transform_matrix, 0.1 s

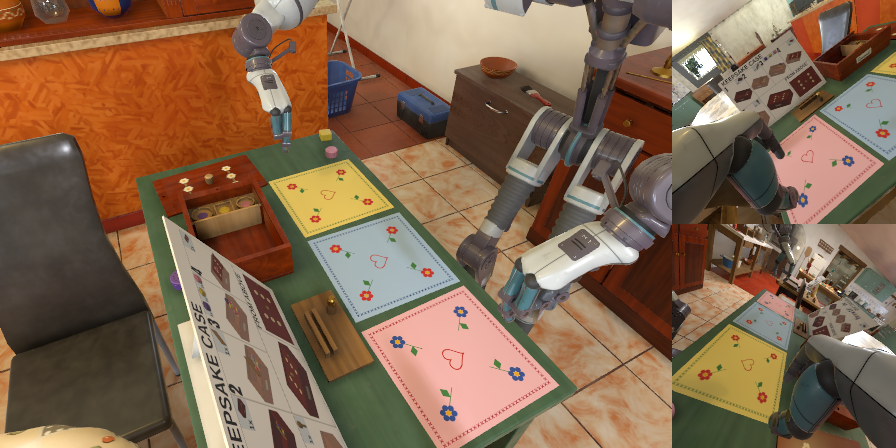R 514 -506 129, 0 4 -100, 40 91 3, 35, tips 22 19 153, 22 95 155, 8 54 93. L 562 201 154, 0 -1 -100, -91 42 0, 32, tips 21 -22 153, 22 -95 155, 8 -55 93. Base. Camera 1063 295 695, -50 -55 -67, -73 68 0
right matrix: -0.915 0.403 -0.005 0.514 0.402 0.915 0.039 -0.506 0.020 0.034 -0.999 0.129; gripper: 0.035; thumb: 0.022 0.019 0.153; index: 0.022 0.095 0.155; middle: 0.008 0.054 0.093
left matrix: -0.417 -0.909 0.001 0.562 -0.909 0.417 -0.008 0.201 0.007 -0.004 -1.000 0.154; gripper: 0.032; thumb: 0.021 -0.022 0.153; index: 0.022 -0.095 0.155; middle: 0.008 -0.055 0.093
base: 0.000 0.000 0.000

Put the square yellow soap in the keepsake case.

right matrix: -0.904 0.426 -0.004 0.467 0.426 0.904 0.039 -0.526 0.020 0.034 -0.999 0.128; thumb: 0.022 0.020 0.153; index: 0.022 0.096 0.155; middle: 0.008 0.055 0.094
left matrix: -0.417 -0.909 0.001 0.562 -0.909 0.417 -0.007 0.202 0.007 -0.004 -1.000 0.154; gripper: 0.033; thumb: 0.021 -0.021 0.153; index: 0.021 -0.095 0.154
